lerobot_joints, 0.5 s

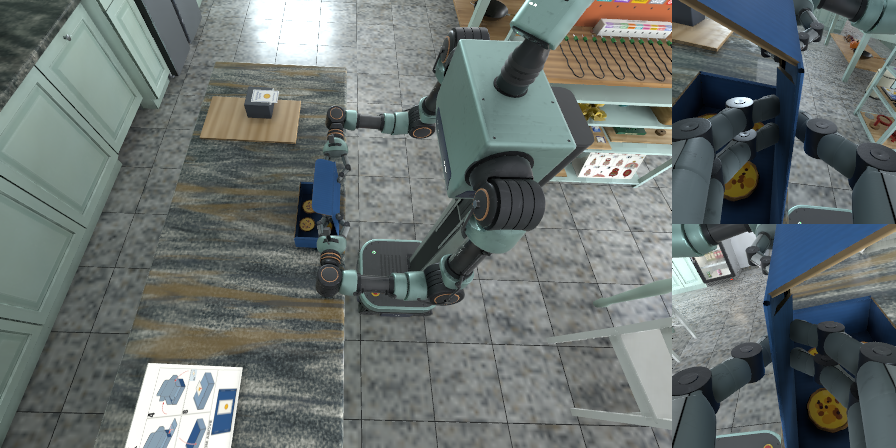R joints -2 11 98 88 -92 15, 398 -71 1048, -4 97 -24, 99 0 -17, 3, tips 0 -10 144, 12 11 144, -12 10 145. L joints -1 12 96 89 -93 14, 400 79 1047, -5 -97 -23, -99 1 17, 3, tips 0 11 144, 12 -10 145, -12 -9 146. Torso joints 871. Base. Camera 413 538 1910, -2 -45 -89, -100 -2 3
{"right_j1.pos": -2.2, "right_j2.pos": 11.3, "right_j3.pos": 97.5, "right_j4.pos": 87.6, "right_j5.pos": -91.9, "right_j6.pos": 15.0, "right_grip.pos": 3, "right_thumb_x.pos": 0.0, "right_thumb_y.pos": -10.5, "right_thumb_z.pos": 143.7, "right_index_x.pos": 11.5, "right_index_y.pos": 10.6, "right_index_z.pos": 144.0, "right_middle_x.pos": -11.5, "right_middle_y.pos": 9.7, "right_middle_z.pos": 145.0, "left_j1.pos": -1.2, "left_j2.pos": 12.5, "left_j3.pos": 95.9, "left_j4.pos": 89.2, "left_j5.pos": -92.6, "left_j6.pos": 14.1, "left_grip.pos": 2, "left_thumb_x.pos": 0.0, "left_thumb_y.pos": 11.0, "left_thumb_z.pos": 144.0, "left_index_x.pos": 11.5, "left_index_y.pos": -9.5, "left_index_z.pos": 144.7, "left_middle_x.pos": -11.5, "left_middle_y.pos": -8.7, "left_middle_z.pos": 146.1, "t1.pos": 871.0, "forward.pos": 0.0, "left.pos": 0.0, "turn_left.pos": 0.0}

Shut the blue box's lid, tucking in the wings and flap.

{"right_j1.pos": 7.7, "right_j2.pos": 8.9, "right_j3.pos": 82.8, "right_j4.pos": 86.6, "right_j5.pos": -98.3, "right_j6.pos": 30.9, "right_grip.pos": 0, "right_thumb_x.pos": 0.0, "right_thumb_y.pos": 1.4, "right_thumb_z.pos": 138.4, "right_index_x.pos": 11.5, "right_index_y.pos": 1.9, "right_index_z.pos": 140.3, "right_middle_x.pos": -11.5, "right_middle_y.pos": -2.2, "right_middle_z.pos": 140.0, "left_j1.pos": 8.8, "left_j2.pos": 9.7, "left_j3.pos": 81.3, "left_j4.pos": 87.4, "left_j5.pos": -99.3, "left_j6.pos": 30.6, "left_grip.pos": 0, "left_thumb_x.pos": 0.0, "left_thumb_y.pos": -1.9, "left_thumb_z.pos": 138.1, "left_index_x.pos": 11.5, "left_index_y.pos": -0.7, "left_index_z.pos": 140.8, "left_middle_x.pos": -11.5, "left_middle_y.pos": 4.3, "left_middle_z.pos": 140.1, "t1.pos": 871.1, "forward.pos": 0.1, "left.pos": 0.0, "turn_left.pos": 0.0}
